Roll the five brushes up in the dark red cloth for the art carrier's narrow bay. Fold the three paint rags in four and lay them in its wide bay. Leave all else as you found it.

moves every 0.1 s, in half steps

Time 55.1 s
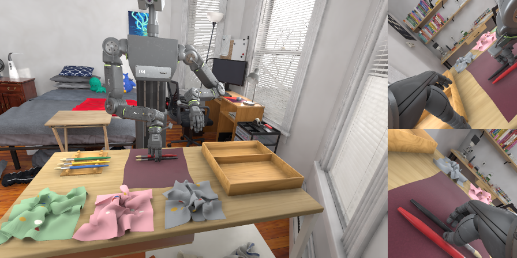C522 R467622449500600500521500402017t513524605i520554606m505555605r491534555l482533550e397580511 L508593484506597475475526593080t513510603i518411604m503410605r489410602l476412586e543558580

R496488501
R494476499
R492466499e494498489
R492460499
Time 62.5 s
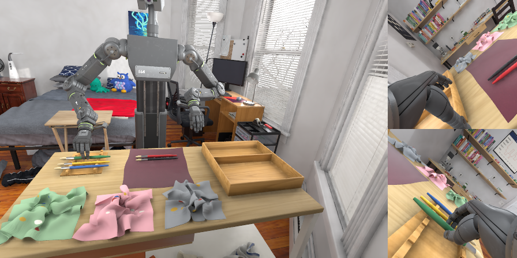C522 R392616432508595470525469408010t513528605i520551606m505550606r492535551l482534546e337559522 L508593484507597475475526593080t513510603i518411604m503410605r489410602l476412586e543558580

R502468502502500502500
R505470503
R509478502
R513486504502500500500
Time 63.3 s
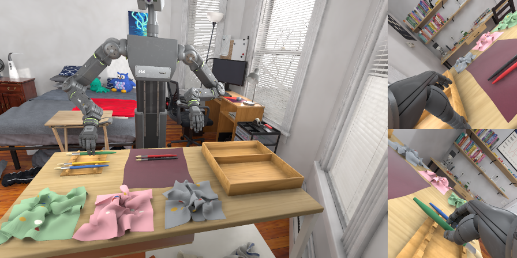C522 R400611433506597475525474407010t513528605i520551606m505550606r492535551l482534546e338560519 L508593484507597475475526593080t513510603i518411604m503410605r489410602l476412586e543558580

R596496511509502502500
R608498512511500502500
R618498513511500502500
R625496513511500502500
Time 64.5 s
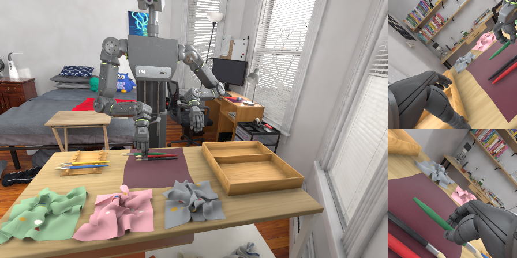C522 R456611439501600493523493403010t513528605i520551606m505550606r492535551l482534546e384578505 L508593484506597475475526593080t513510603i518411604m503410605r489410602l476412586e543558580

R555500510
R542502508506500501500
R530508509
R526514507504500501500
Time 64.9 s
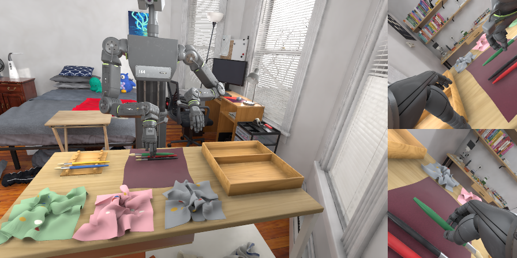C522 R463611441500600496523496403010t513528605i520551606m505550606r492535551l482534546e392578504 L508593484506597475475526593080t513510603i518411604m503410605r489410602l476412586e543558580

R521522506504502499500
R521528506504502499500
R517532505
R517532505504500501500
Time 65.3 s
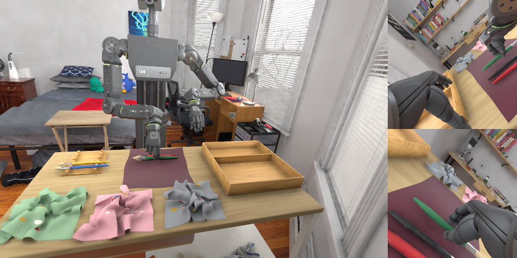C522 R467616442500600498522498402010t513528605i520551606m505550606r492535551l482534546e396578505 L508593484506597475475526593080t513510603i518411604m503410605r489410602l476412586e543558580

R513530506
R511528506
R507522505
R505516503
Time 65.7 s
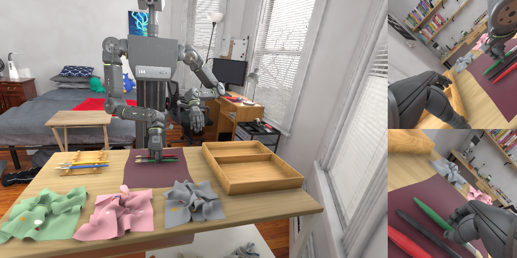C522 R469621442500600499522500402010t513528605i520551606m505550606r492535551l482534546e399578505 L508593484506597475475526593080t513510603i518411604m503410605r489410602l476412586e543558580

R500508502
hold
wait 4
R496498501
hold
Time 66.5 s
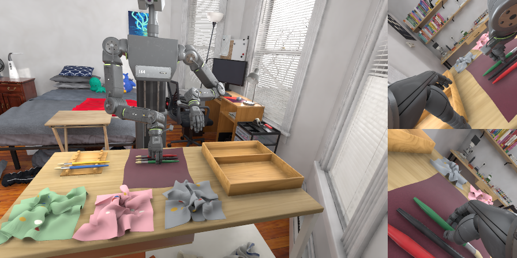C522 R469622442500600499522499402010t513528605i520551606m505550606r492535551l482534546e399578505 L508593484506597475475526593080t513510603i518411604m503410605r489410602l476412586e543558580

hold
hold
Rt501504499i500498499m500498499
Rt500501500i500499500m500499500
Rt500499500i500501500m500501500
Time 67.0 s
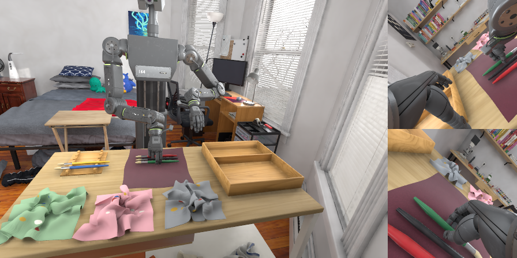C522 R469622442500600499522499402011t513527605i520551606m505550606r492535551l482534546e399578505 L508593484506597475475526593080t513510603i518411604m503410605r489410602l476412586e543558580

Rt500499500i500501500
Rt500498500i500502500m500502500
Rt500498500i500503500m500503500
Rt500497500i500504500m500505500
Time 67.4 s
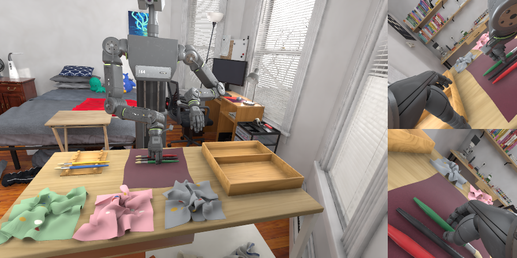C522 R469622442500600499522499402015t513525605i520553606m505553606r492535551l482534546e399578505 L508593484506597475475526593080t513510603i518411604m503410605r489410602l476412586e543558580

Rm500503500r500500502l500500501
Ri500501500r500499503
Rt500500499m500500499l500500501
Rr500500502l500500501
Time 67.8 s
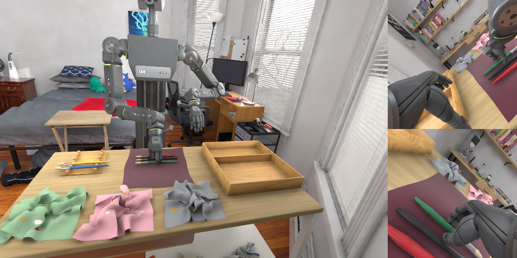C522 R469622442500600499522499402020t513523605i520555606m505556606r492534554l482534547e399578505 L508593484506597475475526593080t513510603i518411604m503410605r489410602l476412586e543558580

Rr500500502l500500501
Rl500500501
Rl500500501
hold
R496492501
R494482501
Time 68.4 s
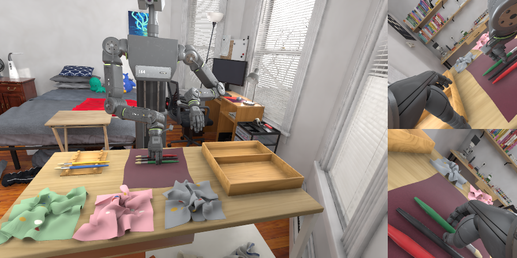C522 R469621442500600499522499402019t513523604i520555606m505556605r492534556l482534549e399578505 L508593484506597475475526593080t513510603i518411604m503410605r489410602l476412586e543558580

R494470499e492498491
R492462499l500499501
R494462499
R494466501502500500500
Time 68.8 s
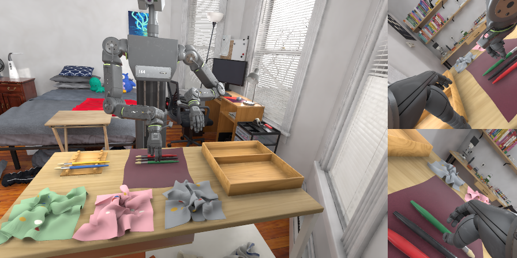C522 R468616442500600499522499402019t513523604i520555606m505556605r492534556l482533550e397578504 L508593484506597475475526593080t513510603i518411604m503410605r489410602l476412586e543558580

hold
R496488501l501500500
hold
hold
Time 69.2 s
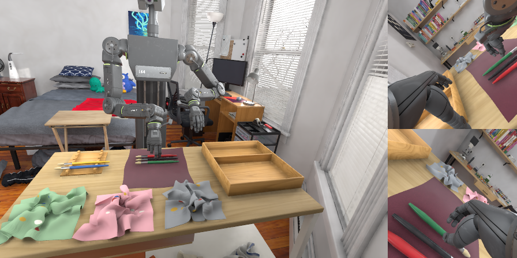C522 R468614442500600500522500402019t513523604i520555606m505556605r492534556l482533550e397578503 L508593484506597475475526593080t513510603i518411604m503410605r489410602l476412586e543558580

hold
R488494500498500498500
R477488496494498499500
R456480492491496498500
R441476489487494498500
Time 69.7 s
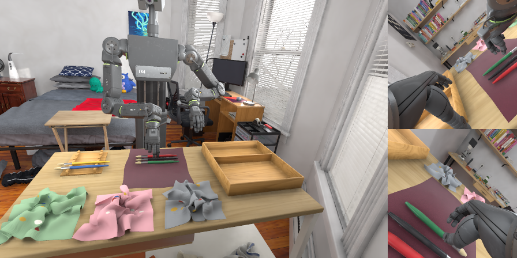C522 R465612441500600498523498403019t513523604i520555606m505556605r492534556l482533550e394578504 L508593484506597475475526593080t513510603i518411604m503410605r489410602l476412586e543558580

R428476487487494496500
R422480484485496497500
R415488483487496496500
R411494482487498496500e414490510
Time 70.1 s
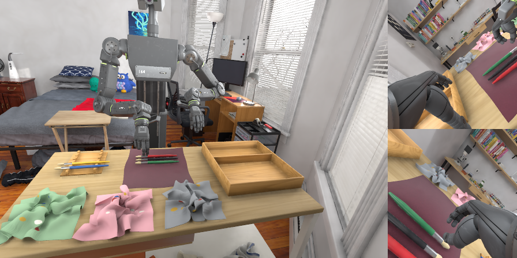C522 R453609438502599490525490404019t513523604i520555606m505556605r492534556l482533550e382578505 L508593484506597475475526593080t513510603i518411604m503410605r489410602l476412586e543558580

R403498481487500496500e408484511
R394500479487500496500
R386500477487500496500
R381502475487500496500
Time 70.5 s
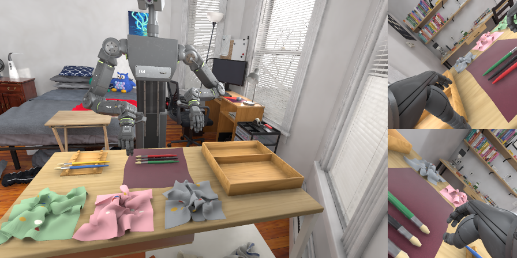C522 R437609435505598483526483405019t513523604i520555606m505556605r492534556l482533550e366575508 L508593484506597475475526593080t513510603i518411604m503410605r489410602l476412586e543558580

R380502476485500497500
R380502476487500498500
R382502477487500498500
R388502476489500498500
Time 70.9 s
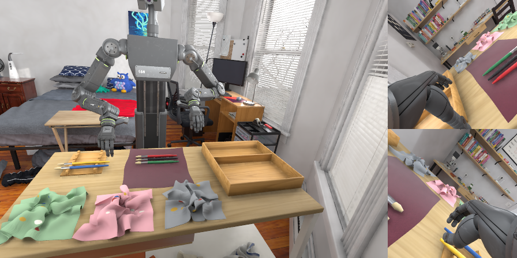C522 R417609430506597476525475406019t513523604i520555606m505556605r492534556l482533550e351569512 L508593484506597475475526593080t513510603i518411604m503410605r489410602l476412586e543558580

R399502480489500498500e432456515
R411502482491502498500e443460513
R428504487494502499500
R445504488
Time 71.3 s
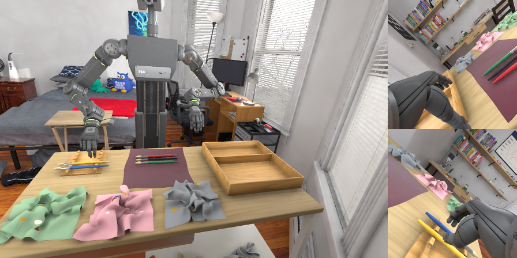C522 R402610426508595471525470408019t513523604i520555606m505556605r492534556l482533550e341562514 L508593484507597475475526593080t513510603i518411604m503410605r489410602l476412586e543558580

R462510493498500500500
R473512495
R481520497
R484526499
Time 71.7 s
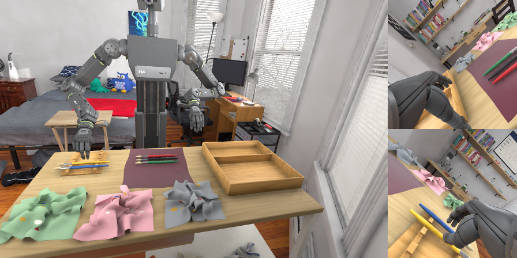C522 R396612425508595470525469408019t513523604i520555606m505556605r492534556l482533550e339560515 L508593484507597475475526593080t513510603i518411604m503410605r489410602l476412586e543558580

R487530498
R490532500
R494526499
R494518501
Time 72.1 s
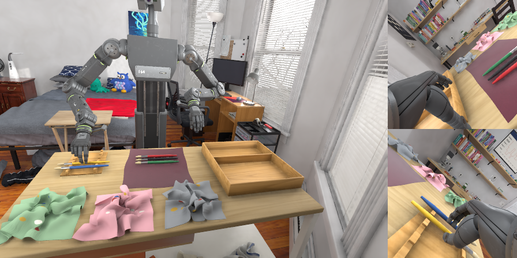C522 R394617424508595470525469408019t513523604i520555606m505556605r492534556l482533550e340561515 L508593484507597475475526593080t513510603i518411604m503410605r489410602l476412586e543558580

R496510501
hold
hold
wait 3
R502498502
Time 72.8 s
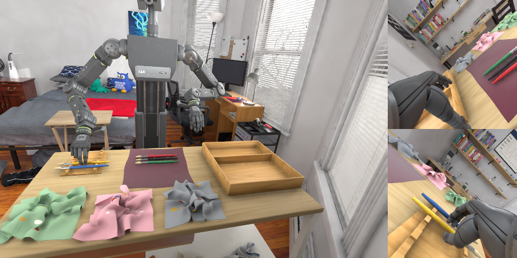C522 R394618424508595470525469408019t513523604i520555606m505556605r492534556l482533550e341562515 L508593484507597475475526593080t513510603i518411604m503410605r489410602l476412586e543558580

hold
hold
hold
Rt500502500i500496499m500498500
Rt500504500i500493499m500495500
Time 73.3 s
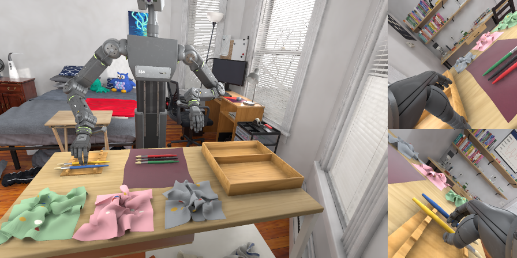C522 R394618424508595470525469408019t513524604i520554606m505555605r492534556l482533550e341562515 L508593484507597475475526593080t513510603i518411604m503410605r489410602l476412586e543558580

Ri500494500
Rt500503500i500496500m500495500
Rt500503500i500495500m500495500
Rt500503500i500495500m500495500
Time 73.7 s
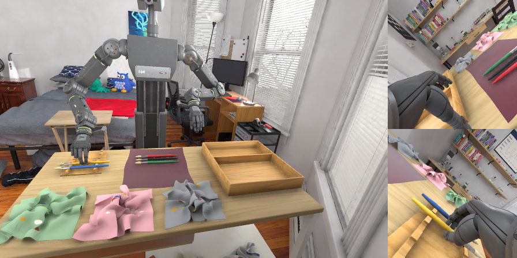C522 R394618424508595470525469408009t513527604i520548606m505549605r492534556l482533550e341562515 L508593484507597475475526593080t513510603i518411604m503410605r489410602l476412586e543558580

Rt500499500i499500500m500495500
Rt500503499i499498499m500499499
Rt500505499i499497499r500500498l500500499
Rt500506499m500499499l500500498
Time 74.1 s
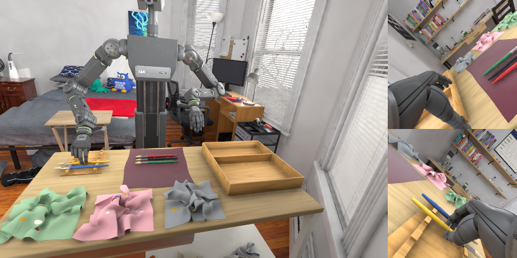C522 R394618424508595470525469408007t513527604i520547606m505548605r492534555l482533549e341562515 L508593484507597475475526593080t513510603i518411604m503410605r489410602l476412586e543558580

Rm500498499r500500497
Rl500500498
Rr500500498
hold
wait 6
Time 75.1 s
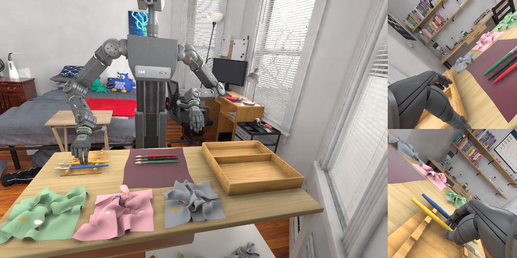C522 R394618424508595470525469408007t513528604i520547606m505548605r492534552l482533547e341562515 L508593484507597475475526593080t513510603i518411604m503410605r489410602l476412586e543558580

R500494502
R500488502
R502478502
R502470502
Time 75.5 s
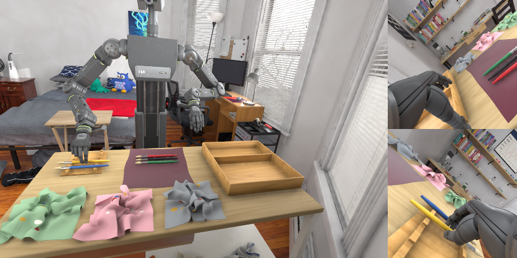C522 R394616424508595470525469408007t512528605i520547606m505548605r492534552l482533547e340561515 L508593484507597475475526593080t513510603i518411604m503410605r489410602l476412586e543558580

R502466502502500500500
R503468504
R507476505
R513484506502500502500
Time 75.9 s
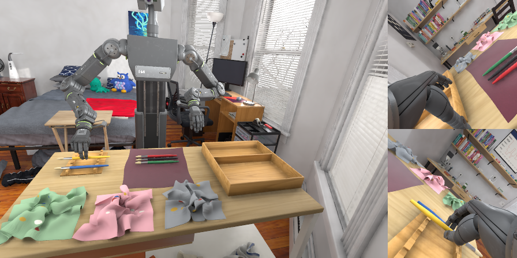C522 R395612425508596471524470408007t512528605i520547606m505548605r492534552l482533547e338559514 L508593484507597475475526593080t513510603i518411604m503410605r489410602l476412586e543558580

R526492509504500501500
R540496517506500501500
R560496526506500501500
R575496531509500502500e537530493
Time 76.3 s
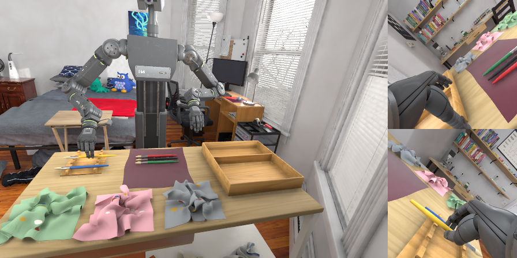C522 R402611427507596474525474407007t512528605i520547606m505548605r492534552l482533547e340561514 L508593484507597475475526593080t513510603i518411604m503410605r489410602l476412586e543558580

R590496536509502502500e549538491
R601498540511502502500
R610498545511502502500
R614496546511500504500
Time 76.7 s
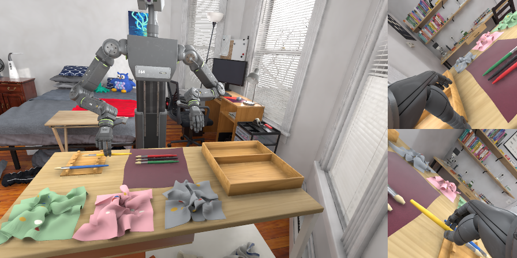C522 R418611434505598480524480405007t512528605i520547606m505548605r492534552l482533547e350568512 L508593484507597475475526593080t513510603i518411604m503410605r489410602l476412586e543558580

R619496549513500504500
R621496549513500502500
R619498547513502502500
R614498546511502502500t502505499r500501499l500501499
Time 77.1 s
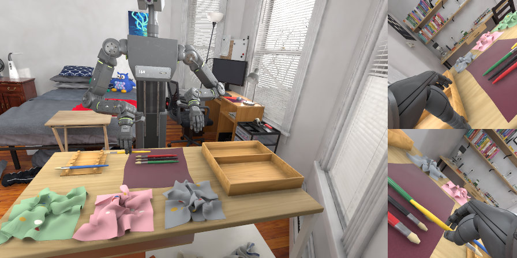C522 R438611442503599487523487404007t512528605i520547606m505548605r492534552l482533547e365576512 L508593484507597475475526593080t513510603i518411604m503410605r489410602l476412586e543558579

R605496541511502502500e594522493
R597498539511500502500e586516492
R583496533509500502500e576510492
R570498528508500501500e566508496
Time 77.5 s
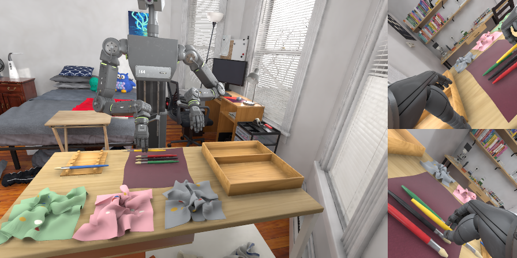C522 R454611448501600493523492403007t513528605i520547606m505548605r492535551l482534546e380579511 L508593484506597475475526593080t513510603i518411604m503410605r489410602l476412586e543558580

R555498520506502501500e552504496
R541502515506502501500
R530506511
R526510507504500499500
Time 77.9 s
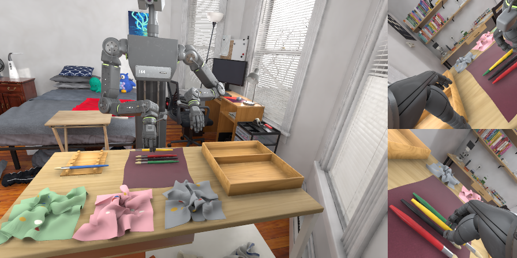C522 R461611450500600496522496403007t513528605i520547606m505548605r492535551l482534546e388580510 L508593484506597475475526593080t513510603i518411604m503410605r489410602l476412586e543558580

R521516506504500499500
R520518507504500499500
R518522507504500501500t500505499
R516522507
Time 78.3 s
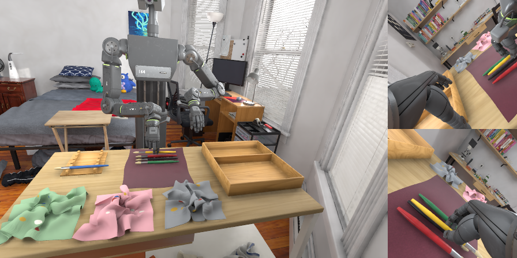C522 R464614451500600498522498402007t513528605i520547606m505548605r492535551l482534546e392580510 L508593484506597475475526593080t513510603i518411604m503410605r489410602l476412586e543558580

R513522506504500501500
R511520504
R507514503
R505510503
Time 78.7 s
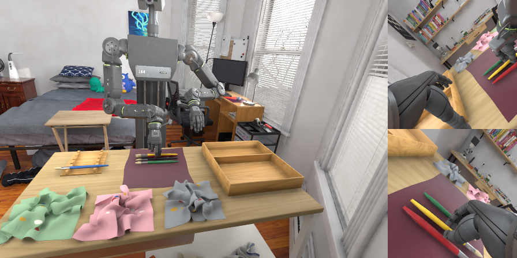C522 R466618452500600500522500402007t513528605i520547606m505548605r492535551l482534546e394580510 L508593484506597475475526593080t513510603i518411604m503410605r489410602l476412586e543558580

hold
R500502502
hold
R498500500
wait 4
R496498501
hold
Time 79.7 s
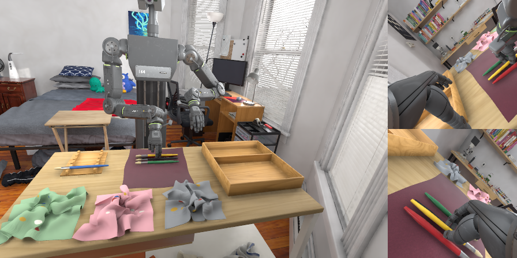C522 R467618452500600500522500402007t513528605i520547606m505548605r492535551l482534546e394580511 L508593484506597475475526593080t513510603i518411604m503410605r489410602l476412586e543558580

hold
R496500501
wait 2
Rt500503499i500498499m500499500
Rt501500500i500499500m500499500
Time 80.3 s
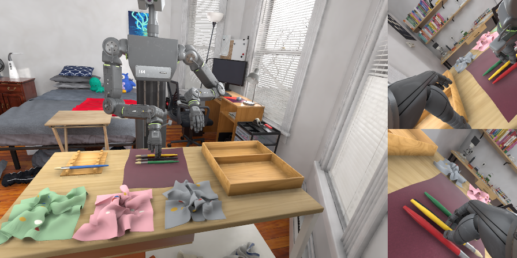C522 R466618452500600500522500402007t513528605i520547606m506548605r492535551l482534546e394580511 L508593484506597475475526593080t513510603i518411604m503410605r489410602l476412586e543558580

Rt500499500i500501500m500501500
Rt500498500i500502500m500502500
Rt500498500i500503500m500503500
Rt500497500i500503500m500503500
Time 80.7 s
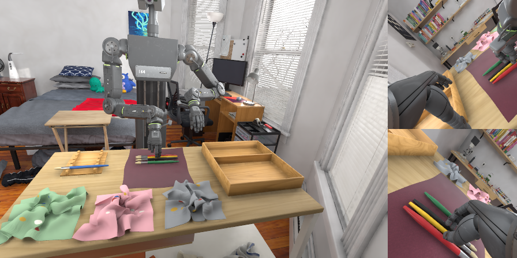C522 R466618452500600500522500402011t513525605i520549606m506550606r492535551l482534546e394580511 L508593484506597475475526593080t513510603i518411604m503410605r489410602l476412586e543558580

Ri500506500m500504500r500500502l500500501
Rt500499500r500499502
Rt500501500r500499503l500500502
Ri500501500
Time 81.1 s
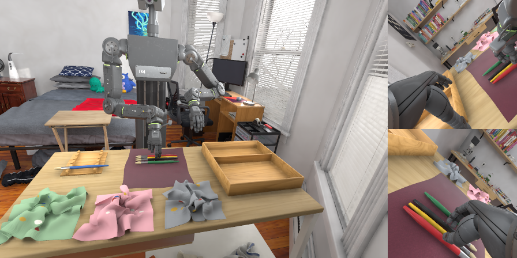C522 R466618452500600500522500402018t513524605i520555606m506554606r492534554l482534547e394580511 L508593484506597475475526593080t513510603i518411604m503410605r489410602l476412586e543558580

Rr500500502
Rl500500501
Rl500500501
Rl501499502
R498494502
R496486501
R494476501
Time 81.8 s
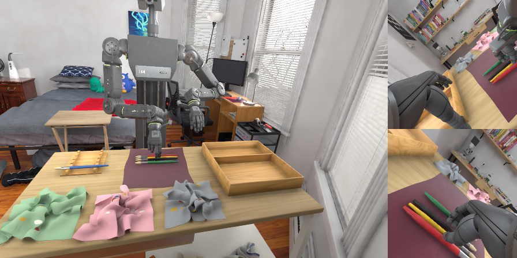C522 R466618452500600500522500402017t513525605i520555606m506554606r492534555l482533550e394580511 L508593484506597475475526593080t513510603i518411604m503410605r489410602l476412586e543558580

R494464499
R492462499
R494464499
R494474501
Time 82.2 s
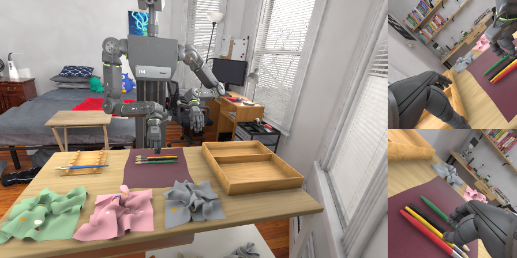C522 R465612452500600500522500402017t513525605i520555606m506554606r492534555l482533550e394580510 L508593484506597475475526593080t513510603i518411604m503410605r489410602l476412586e543558580

R496484501e505502505
hold
hold
hold
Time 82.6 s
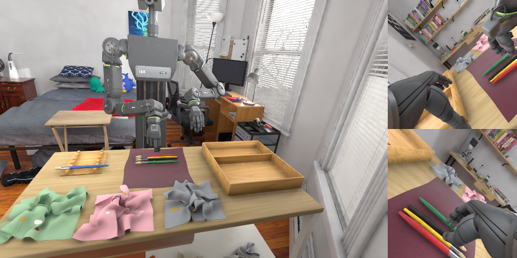C522 R465610451500600500522500402017t513525605i520555606m506554606r492534555l482533550e394580511 L508593484506597475475526593080t513510603i518411604m503410605r489410602l476412586e543558580

hold
R489496496498500500500t500498500i500501500m500502500
R478494492496498499500
R458492483491496498500
R443492476489494496500
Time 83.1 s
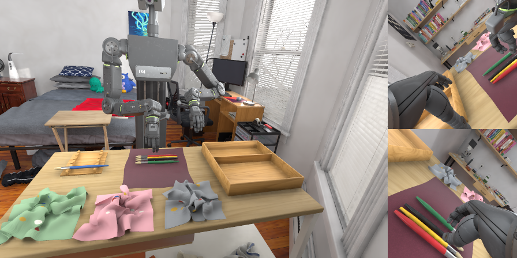C522 R463610450500600498523498403020t513523605i520556606m506556606r492534555l482533550e392580511 L508593484506597475475526593080t513510603i518411604m503410605r489410602l476412586e543558580

R431492470487494496500
R425492467485496497500
R422496464485498497500
R418498462487498496500
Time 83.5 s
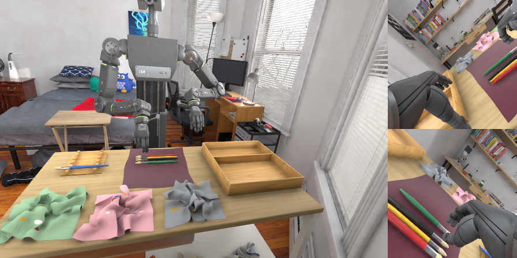C522 R451609445502599490525490404020t513523605i520556606m506556606r492534555l482533550e380579511 L508593484506597475475526593080t513510603i518411604m503410605r489410602l476412586e543558580

R410500456487500496500e418480495
R402500453487500496500
R392500447485500497500
R388500446485500497500
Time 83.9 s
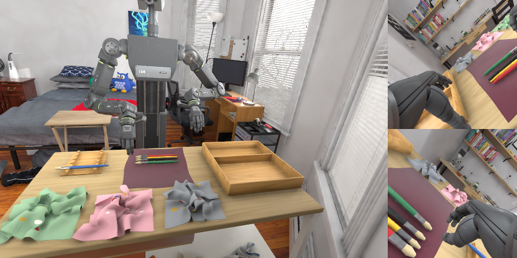C522 R436609436505598483526482405020t513523605i520556606m506556606r492534555l482533550e367576510 L508593484506597475475526593080t513510603i518411604m503410605r489410602l476412586e543558580

R386500444487500496500
R386502444487500496500
R390502445487500498500
R395502448487502498500
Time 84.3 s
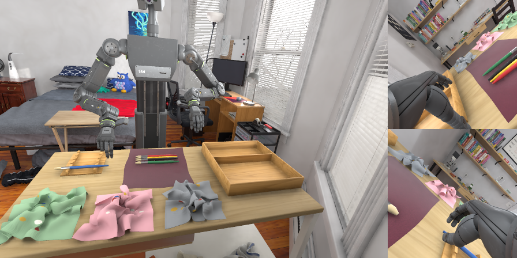C522 R418609427507597476525475407020t513523605i520556606m506556606r492534555l482533550e354570510 L508593484506597475475526593080t513510603i518411604m503410605r489410602l476412586e543558580

R406502454489502498500
R417502460491500498500
R433504470494500499500e462470493
R447502477
